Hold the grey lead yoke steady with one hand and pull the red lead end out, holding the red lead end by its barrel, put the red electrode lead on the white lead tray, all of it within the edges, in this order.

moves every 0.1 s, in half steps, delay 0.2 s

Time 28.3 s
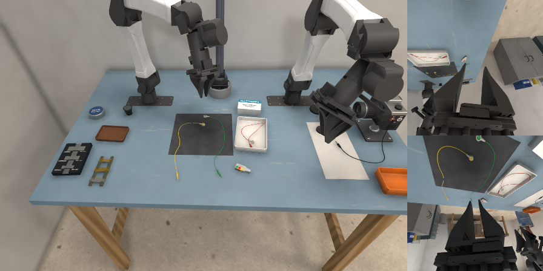C546 R501631424521587455591500542015 L578628364449585485486475404038

hold
hold
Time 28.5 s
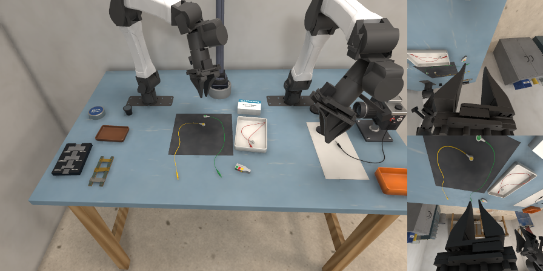C546 R501631424521587455591500542015 L578628364449585485486475404038

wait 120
R495498503
done
